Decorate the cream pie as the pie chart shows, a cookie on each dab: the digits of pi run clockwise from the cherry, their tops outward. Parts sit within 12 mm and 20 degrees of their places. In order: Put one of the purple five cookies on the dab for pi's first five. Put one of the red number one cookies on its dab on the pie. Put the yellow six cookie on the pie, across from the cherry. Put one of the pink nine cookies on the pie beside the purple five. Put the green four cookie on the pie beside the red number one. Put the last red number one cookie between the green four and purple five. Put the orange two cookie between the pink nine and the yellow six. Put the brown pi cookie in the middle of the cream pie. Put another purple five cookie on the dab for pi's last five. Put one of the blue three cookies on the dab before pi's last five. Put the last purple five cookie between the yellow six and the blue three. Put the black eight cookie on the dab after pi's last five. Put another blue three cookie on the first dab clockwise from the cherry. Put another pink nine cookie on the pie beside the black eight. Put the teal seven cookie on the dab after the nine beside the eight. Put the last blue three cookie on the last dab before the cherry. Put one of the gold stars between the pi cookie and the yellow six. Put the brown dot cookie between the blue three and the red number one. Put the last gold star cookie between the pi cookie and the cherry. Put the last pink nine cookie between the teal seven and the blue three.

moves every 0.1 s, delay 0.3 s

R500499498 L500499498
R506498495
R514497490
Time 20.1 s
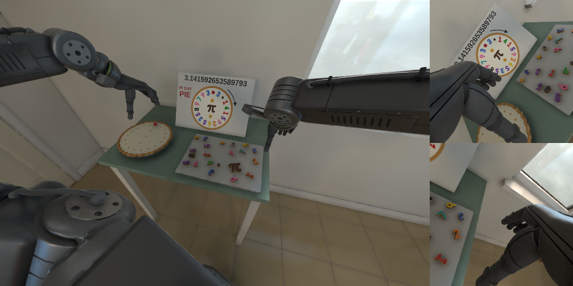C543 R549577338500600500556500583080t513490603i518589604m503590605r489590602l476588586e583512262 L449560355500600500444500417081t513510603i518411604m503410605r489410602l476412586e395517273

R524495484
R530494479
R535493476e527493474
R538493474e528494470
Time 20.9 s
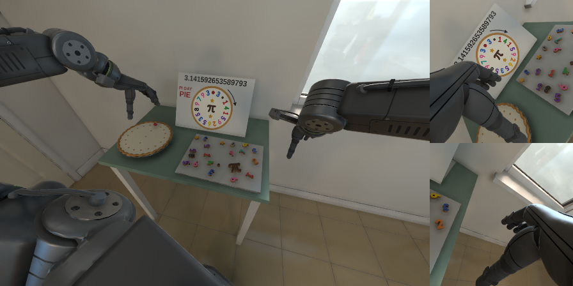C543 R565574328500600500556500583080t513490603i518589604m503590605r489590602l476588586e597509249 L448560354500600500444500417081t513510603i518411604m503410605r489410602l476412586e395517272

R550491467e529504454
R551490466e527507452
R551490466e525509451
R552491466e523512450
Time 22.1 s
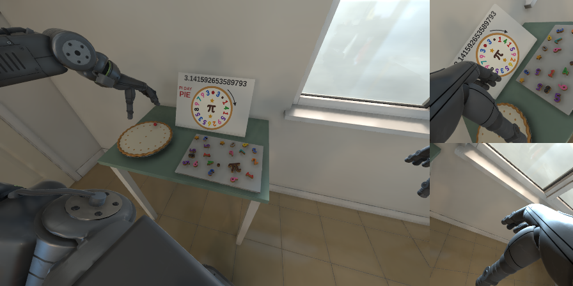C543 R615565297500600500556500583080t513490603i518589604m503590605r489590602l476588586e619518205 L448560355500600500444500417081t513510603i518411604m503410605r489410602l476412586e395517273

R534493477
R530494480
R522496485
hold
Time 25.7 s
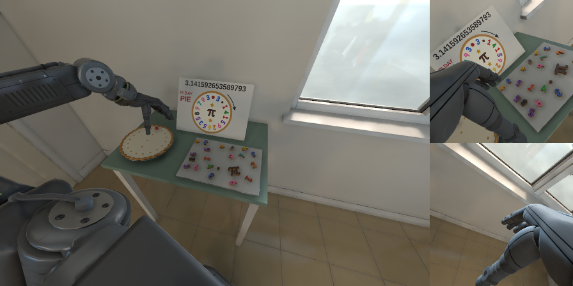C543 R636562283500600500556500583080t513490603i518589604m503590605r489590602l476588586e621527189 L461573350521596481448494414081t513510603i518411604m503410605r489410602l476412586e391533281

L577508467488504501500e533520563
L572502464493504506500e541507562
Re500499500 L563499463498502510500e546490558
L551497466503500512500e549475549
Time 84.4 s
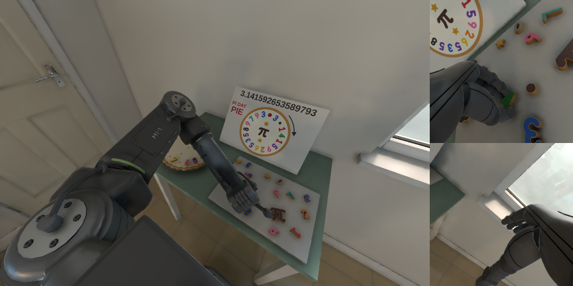C543 R636562283500600500556500583080t513490603i518589604m503590605r489590602l476588586e621527188 L536638320500600500456500410016t513475605i520446606m505446605r492467555l482467550e475555340

L479474525500507500500t500495499i500504499m500503499r500499498e457472503
L468477538500510500500l500499499e437473500
L460481546500512500500e418486494
L456484551500513500500t501494498e407503485
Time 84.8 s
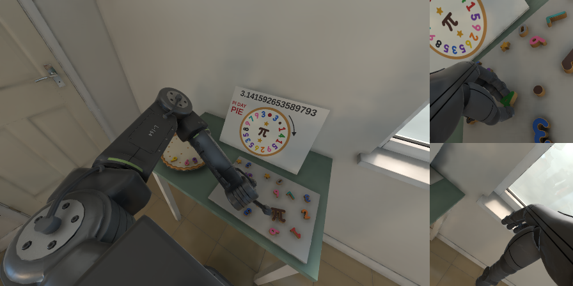C543 R636562283500600500556500583080t513490603i518589604m503590605r489590602l476588586e621527188 L534633322500600501455500411015t513474605i520447606m505446605r492467552l483467547e471552341

L454484554500513500500t501493498e407514476
L453486555500514500500i499504499l500500499e418516469
L453487555501514500500r500499499e433512468
L453491555501514500500
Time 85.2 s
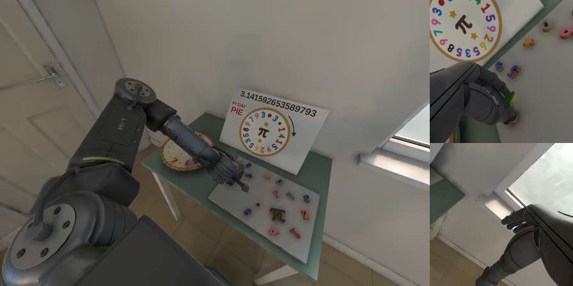C543 R636562283500600500556500583080t513490603i518589604m503590605r489590602l476588586e621527188 L521626338500600500442500419016t513475605i520447606m505446605r492466551l482466546e438548337

L454494554501514500500
L457499551501513500500
L462502545501511500500
L471506534501508500500
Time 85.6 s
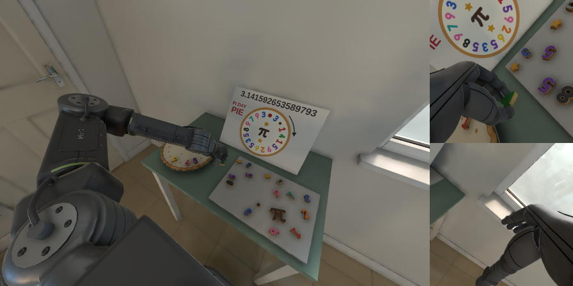C543 R636562283500600500556500583080t513490603i518589604m503590605r489590602l476588586e621527188 L507622355500600499430500428016t513474605i520447606m505446605r492465550l482466545e421551328

L481508523501506500500
L489507511501504500500
L495504504
Lt501494499
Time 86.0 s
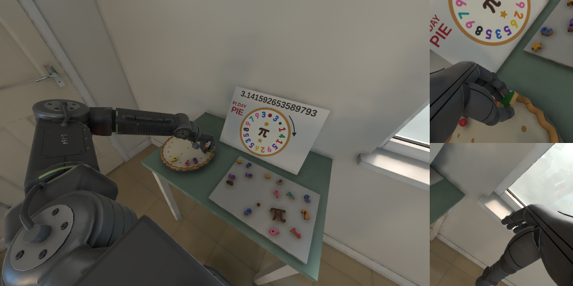C543 R636562283500600500556500583080t513490603i518589604m503590605r489590602l476588586e621527188 L493623372500600500421500439016t513474605i520447606m505446605r492465550l482466545e414551323

hold
Lr500500501
Li500503499l500500501
L500499499
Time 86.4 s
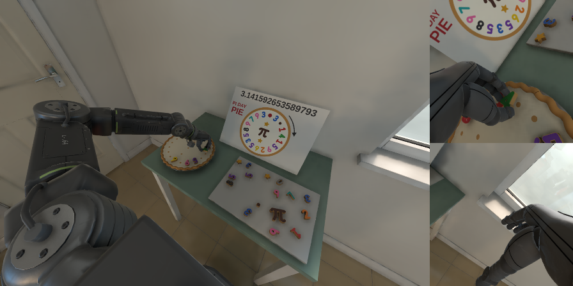C543 R636562283500600500556500583080t513490603i518589604m503590605r489590602l476588586e621527188 L491625375500600500419501441016t513475605i520447606m505446605r492465550l482466545e414552324

hold
L501499498
L501499498
hold
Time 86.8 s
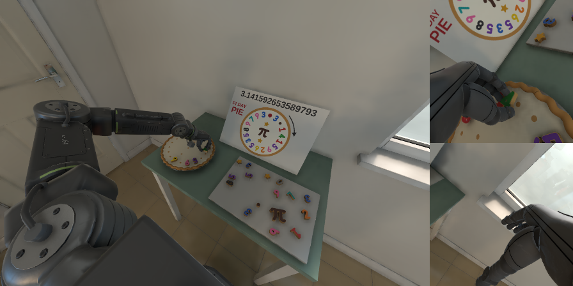C543 R636562283500600500556500583080t513490603i518589604m503590605r489590602l476588586e621527188 L491625375500600500419500441016t513475605i520447605m505446605r492465551l482466546e414552324

hold
hold
L500504499
L499510498
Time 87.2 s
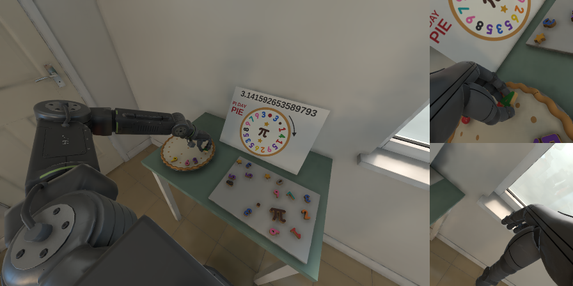C543 R636562283500600500556500583080t513490603i518589604m503590605r489590602l476588586e621527188 L491625374500600500419500441016t513475605i520447605m505446605r492465551l482466546e414552324

L499513498
L500512499
L500509499500499501500
L500505499
L499502499
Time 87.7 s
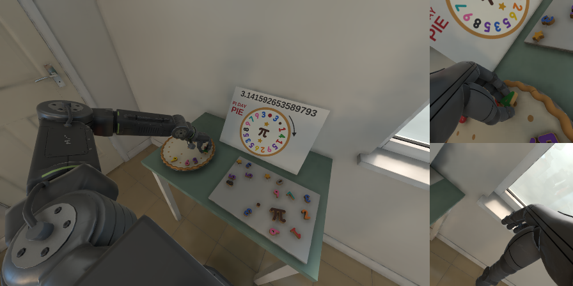C543 R636562283500600500556500583080t513490603i518589604m503590605r489590602l476588586e621527188 L491628374500600500419500441016t513475605i520447605m505446605r492465551l482466546e415552324

L499501499500500500500
hold
hold
L500499500
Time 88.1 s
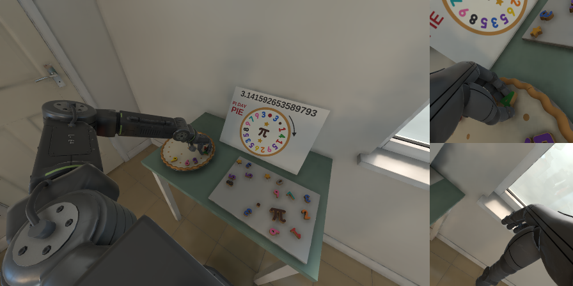C543 R636562283500600500556500583080t513490603i518589604m503590605r489590602l476588586e621527188 L491630374499600500420500440016t513475605i520447605m505446605r492465551l482466546e416553325

hold
hold
Lt500497500i500502500m500501500
L500498499t500499500i500501500m500501500
Lt500501500i500499500m500499500
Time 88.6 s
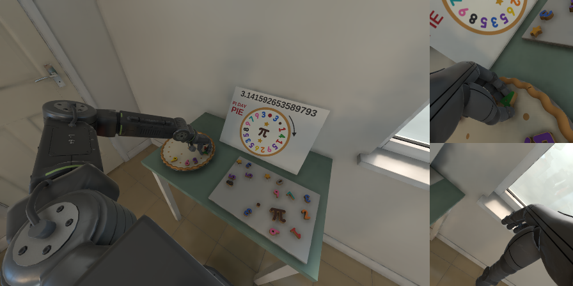C543 R636562283500600500556500583080t513490603i518589604m503590605r489590602l476588586e621527188 L491630374499600500420500440016t513475605i520447605m505446605r492465551l482466546e416553325

L500497499t500502500i500498500m500498500
Lt500502500i500497500m500497500
L499497499t500503500i500497500m500497500
L499494499t500504500i500496500m500497500r500500501l500500501
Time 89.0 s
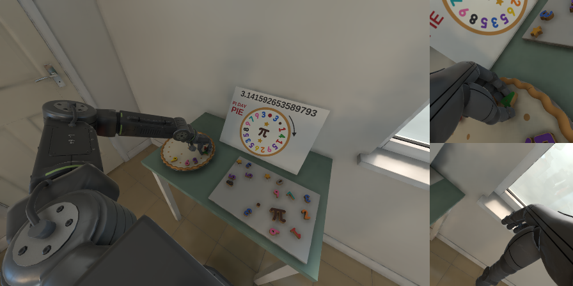C543 R636562283500600500556500583080t513490603i518589604m503590605r489590602l476588586e621527188 L491630374499600500420500440017t513476605i521446606m505446605r492465551l482466546e416553325

L499490499r500501503l500501502
L500486499t500501499i499499500m500499500r500502503
L502483497500501500500r500501503l501501502
L511483488500506500500
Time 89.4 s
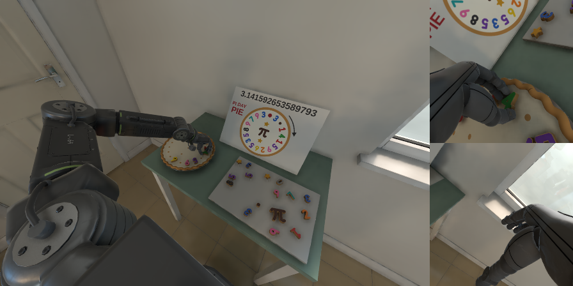C543 R636562283500600500556500583080t513490603i518589604m503590605r489590602l476588586e621527188 L491629374499600500420500440024t513479605i521443606m505442605r492465551l482466546e416552325

L521486476500511500500l500500501
L535491462500518500500r500500501l500500501
L545495451500522500500
L552497444500526499500
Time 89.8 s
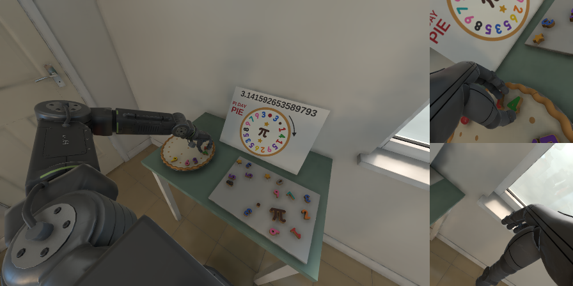C543 R636562283500600500556500583080t513490603i518589604m503590605r489590602l476588586e621527188 L493624372499600500418500443026t513480604i520442606m505441605r492466555l482468549e415551324

L554499441499527499500
L555499440499528500500e540495523
L555499440500528500500e546494524
L555500440500527500500e551495523
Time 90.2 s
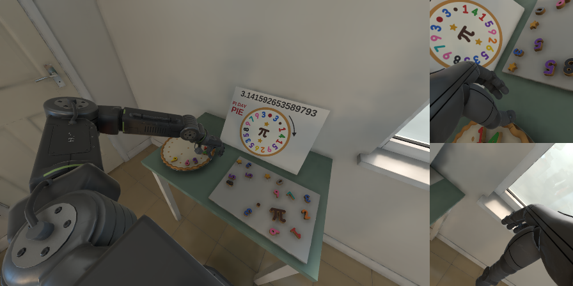C543 R636562283500600500556500583080t513490603i518589604m503590605r489590602l476588586e621527188 L506622359499600501407500463026t513480604i520442606m505441605r492466555l482468550e419551327

Re500499501 L555500440500527499500e558496521
L555500440499528499500
L555499440499528499500
L555500439499528500500
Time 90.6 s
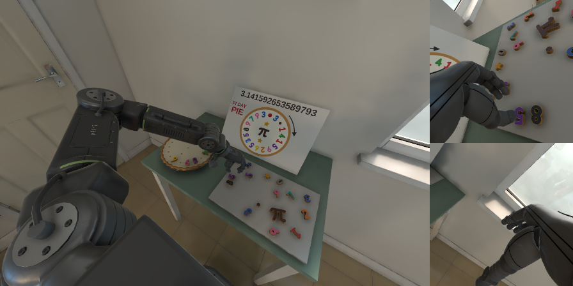C543 R636561283500600500556500583080t513490603i518589604m503590605r489590602l476588586e621527188 L528621336499600501400499499026t513480604i520442606m505441605r492466555l482468550e439548337

L555500440500527499500e576502503
L555501439500527499500
L554503441500527499500
L549511445499526499500
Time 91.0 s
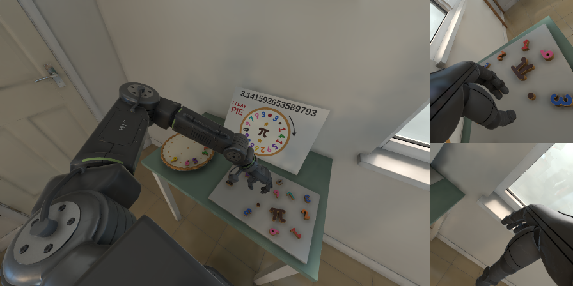C543 R636562283500600500556500583080t513490603i518589604m503590605r489590602l476588586e621527188 L544622318499600501404499528026t513480604i520442606m505441605r492466555l482468550e456549341

L542519453499524499500
L529525467499519499500
L517525480500513499500e528526487
L507518491500507499500e515516492
